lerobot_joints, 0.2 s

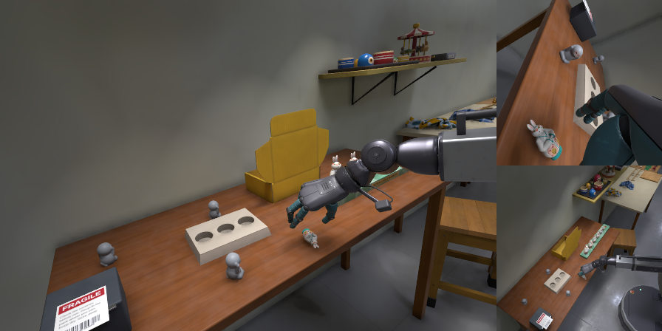R joints 0 81 104 25 -35 -68, 773 48 58, 39 -23 -89, 68 72 12, 75, tips 15 3 122, 23 92 122, 6 92 123, -9 31 79, -18 32 70. Torso joints 577. Base. Camera 527 562 415, 60 -73 -33, -79 -61 -10
{"j1.pos": -0.3, "j2.pos": 81.4, "j3.pos": 104.4, "j4.pos": 25.3, "j5.pos": -35.4, "j6.pos": -68.1, "grip.pos": 80, "thumb_x.pos": 14.8, "thumb_y.pos": 2.8, "thumb_z.pos": 122.1, "index_x.pos": 23.4, "index_y.pos": 92.4, "index_z.pos": 122.3, "middle_x.pos": 6.2, "middle_y.pos": 92.4, "middle_z.pos": 123.2, "ring_x.pos": -8.6, "ring_y.pos": 31.3, "ring_z.pos": 78.6, "little_x.pos": -18.1, "little_y.pos": 32.0, "little_z.pos": 70.3, "t1.pos": 577.4, "forward.pos": 0.0, "left.pos": 0.0, "turn_left.pos": 0.0}

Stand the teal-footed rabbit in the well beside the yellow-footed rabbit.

{"j1.pos": -0.3, "j2.pos": 81.3, "j3.pos": 107.6, "j4.pos": 25.8, "j5.pos": -36.6, "j6.pos": -69.2, "grip.pos": 80, "thumb_x.pos": 14.8, "thumb_y.pos": 2.5, "thumb_z.pos": 122.1, "index_x.pos": 23.3, "index_y.pos": 91.8, "index_z.pos": 122.9, "middle_x.pos": 6.2, "middle_y.pos": 92.6, "middle_z.pos": 123.1, "ring_x.pos": -8.6, "ring_y.pos": 31.2, "ring_z.pos": 78.2, "little_x.pos": -18.0, "little_y.pos": 32.1, "little_z.pos": 70.7, "t1.pos": 577.4, "forward.pos": -0.1, "left.pos": -0.1, "turn_left.pos": 0.0}
